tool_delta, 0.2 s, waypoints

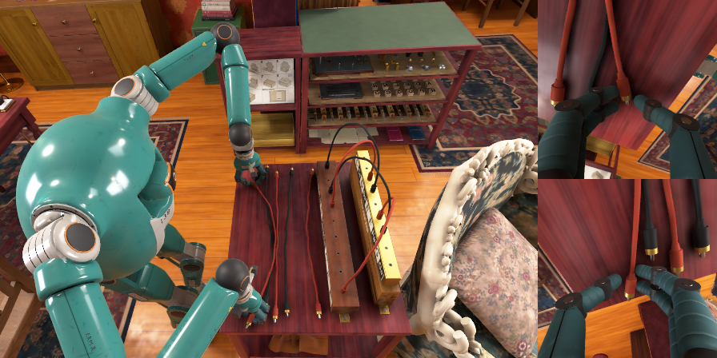R -105 872 274, 5 100 -2, 95 -6 -29, 18, tips 0 -16 144, 12 18 146, -12 19 147. L -117 871 741, 5 100 4, -95 6 -32, 18, tips 0 17 145, 12 -18 146, -12 -18 147. Base. Camera 888, -5 76 65, 100 6 0

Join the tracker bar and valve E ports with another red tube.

R504496501500500500506t500494502i500501500m500500500 L522504500500500498504t500504501i500500500m500499500 B500500500
